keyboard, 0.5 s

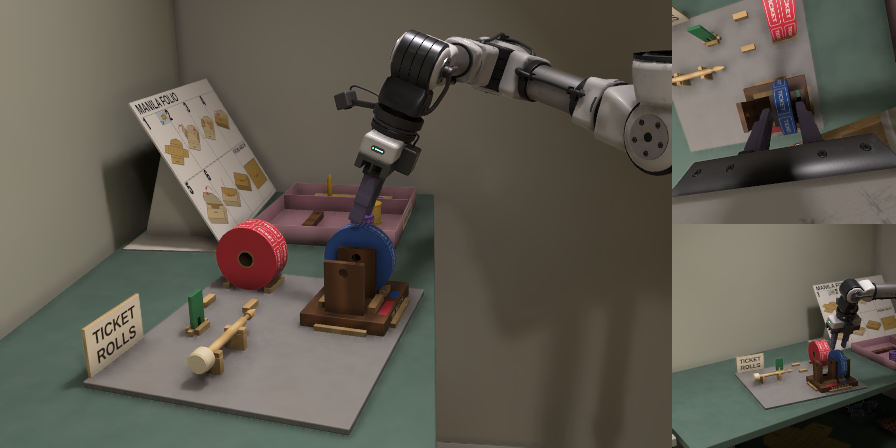R 32 276 944, -34 93 11, 32 0 95, 33. Camera 429, -1 30 95, 100 2 0

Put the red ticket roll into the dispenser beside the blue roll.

> a95 r2 w46 j2 z38
